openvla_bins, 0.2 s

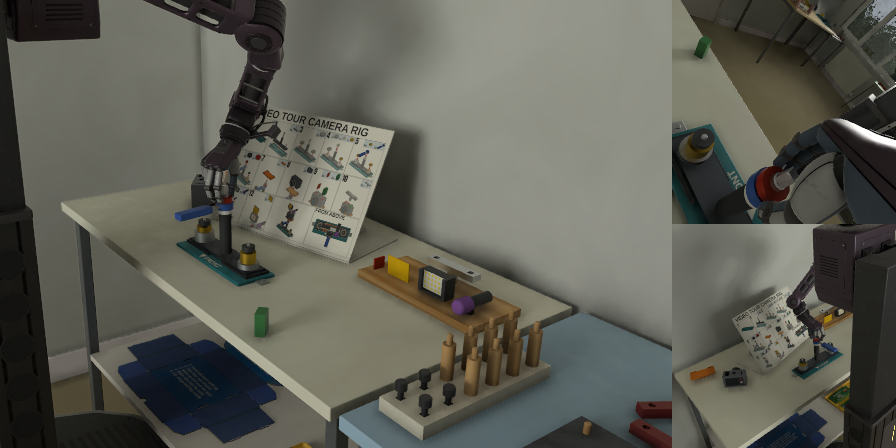R -235 -60 1574, -4 94 34, -50 28 -82, 32, tips 13 17 105, 20 61 105, 5 61 105, -8 34 55, -18 32 50. Base. Camera 636, 3 -94 -34

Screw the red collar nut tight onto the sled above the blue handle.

128 128 128 128 120 125 77 128 130 128 128 129 128 128 127 128 128 128 128 128 128 128 128 128 128
